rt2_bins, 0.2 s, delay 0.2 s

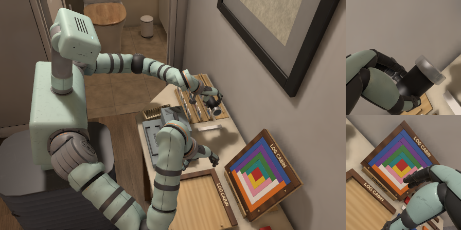R 458 -297 259, 0 0 -100, 100 0 0, 81, tips 13 -10 103, 18 89 104, 3 90 105. L 663 67 155, 26 0 -96, -96 1 -26, 32, tips 13 -17 104, 17 -61 105, 3 -62 105. Base. Camera 206 -782 1013, 22 67 -71, 96 -26 5

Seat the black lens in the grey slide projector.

0 128 128 128 128 128 128 0 128 128 128 128 128 128 128 128 128 99 103 128 128 128 128 200 128 128 128 128 128 128 128 128 128 128 128 128
